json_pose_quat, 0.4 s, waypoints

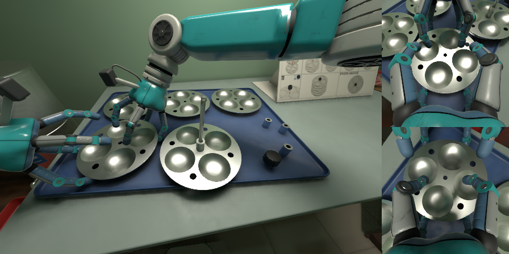R 399 101 36, -32 48 -82, 91 -9 -41, 84, tips 0 -49 124, 49 0 123, 0 49 123, -49 0 123. L 348 177 51, 42 -66 -63, -36 -75 55, 114, tips 0 64 123, 64 0 123, 0 -64 123, -64 0 123. Base. Head -6 42. Camera 159 -9 257, 74 -8 -67, -10 -99 0
{"right": {"position": [0.399, 0.101, 0.036], "rotation": [0.302, -0.738, -0.602, -0.030], "gripper": 0.084, "thumb": [0.000, -0.049, 0.124], "index": [0.049, 0.000, 0.123], "middle": [0.000, 0.049, 0.123], "ring": [-0.049, 0.000, 0.123]}, "left": {"position": [0.348, 0.177, 0.051], "rotation": [0.337, 0.896, -0.097, 0.272], "gripper": 0.114, "thumb": [0.000, 0.064, 0.123], "index": [0.064, 0.000, 0.123], "middle": [0.000, -0.064, 0.123], "ring": [-0.064, 0.000, 0.123]}, "base": [0.000, 0.000, 0.000], "head": [-0.104, 0.734]}

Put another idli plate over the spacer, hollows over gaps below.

{"right": {"position": [0.393, 0.108, 0.036], "rotation": [0.353, -0.724, -0.591, -0.035], "thumb": [0.000, -0.048, 0.123], "middle": [0.000, 0.048, 0.123], "ring": [-0.048, 0.000, 0.123]}, "left": {"position": [0.353, 0.171, 0.052], "rotation": [0.373, 0.872, -0.091, 0.304], "gripper": 0.113, "index": [0.063, 0.000, 0.123], "middle": [0.000, -0.063, 0.124], "ring": [-0.064, 0.000, 0.124]}, "base": [0.000, 0.000, 0.001]}
